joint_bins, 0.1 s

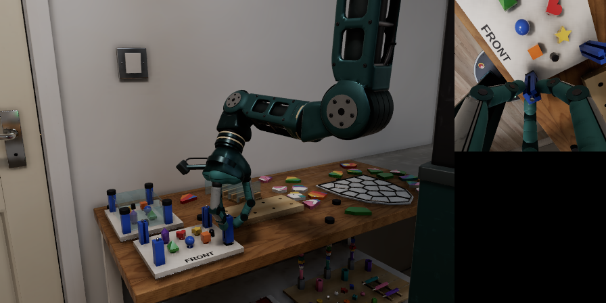R joints -4 -5 99 39 -104 79, 324 83 71, 0 0 -100, 36 -93 0, 18, tips 0 -17 152, 16 9 152, -15 8 152. Torso joints 806. Base. Camera -234 516 381, 77 -60 -22, -62 -78 -3

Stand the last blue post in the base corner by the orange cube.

128 128 126 128 130 127 5 128 128 128 128 128 128 128 128 128 128 128 128 128
